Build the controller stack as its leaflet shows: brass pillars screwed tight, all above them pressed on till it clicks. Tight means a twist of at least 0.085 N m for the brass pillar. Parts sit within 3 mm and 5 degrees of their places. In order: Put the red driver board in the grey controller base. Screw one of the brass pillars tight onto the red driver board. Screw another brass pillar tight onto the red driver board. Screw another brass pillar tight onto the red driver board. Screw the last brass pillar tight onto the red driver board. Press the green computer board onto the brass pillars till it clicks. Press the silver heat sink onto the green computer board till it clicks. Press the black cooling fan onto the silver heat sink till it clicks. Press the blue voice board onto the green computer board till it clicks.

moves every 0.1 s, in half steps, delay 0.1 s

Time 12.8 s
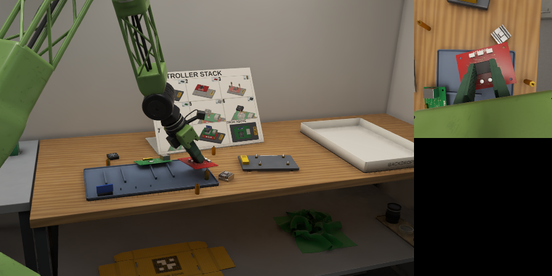C519 R501627572545585525556495417027e441470514

R602494550501452513500
R585494543502460509500
R566492536503468503500
R555492532506470501500
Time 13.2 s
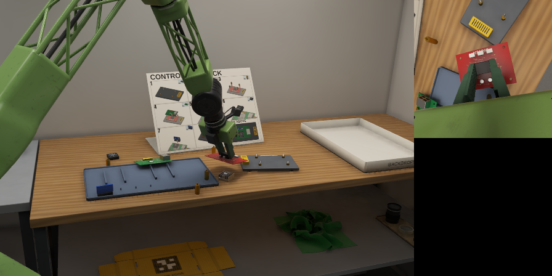C519 R522627582527589537580501440027e458477510

R557496530505470503500
R576496539508460502500
R592496546513448499500
R602498550517444495500
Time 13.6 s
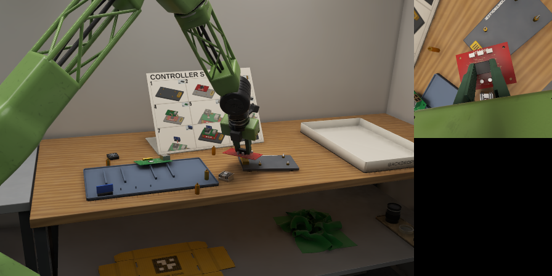C519 R535626589515588546593504463027e470484509

R596498549518444494500
R574510536514456493500
R546522522509472494500
R520516512
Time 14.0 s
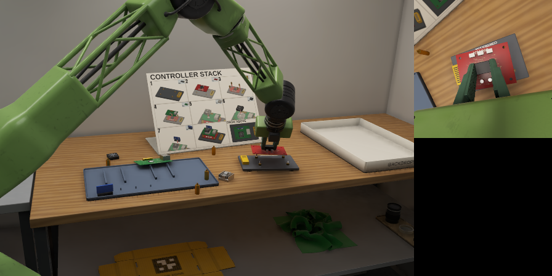C519 R555627599497582557600502502027e487500509

hold
R500498500500500500500
hold
hold
